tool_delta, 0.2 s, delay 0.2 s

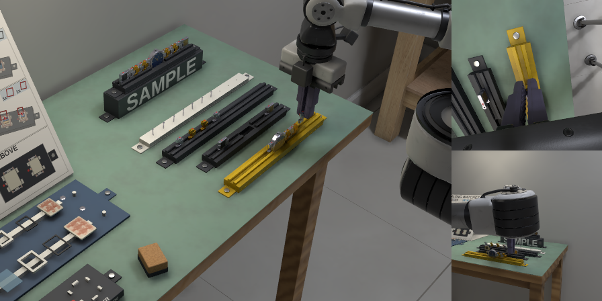R 203 814 1142, 0 100 1, 78 0 -62, 5. Camera 1688, 4 63 78, 100 -7 0

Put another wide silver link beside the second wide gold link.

R499499517500500500495
